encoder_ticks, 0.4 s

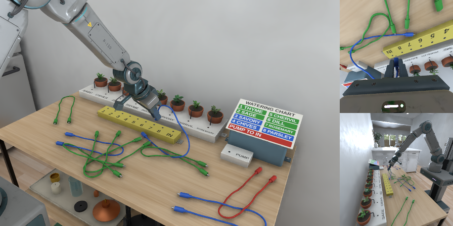R joints 5 33 -8 109 1 8 9, 637 -134 118, 47 -17 -87, 34 94 0, 12. Torso joints 428. Base. Camera -76 -588 625, 75 42 -51, 51 -86 4
2105,2428,1953,3290,2055,2144,2148,12,428,0,0,2048

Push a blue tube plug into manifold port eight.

2206,2503,2074,3291,2002,1935,2061,0,428,0,0,2048
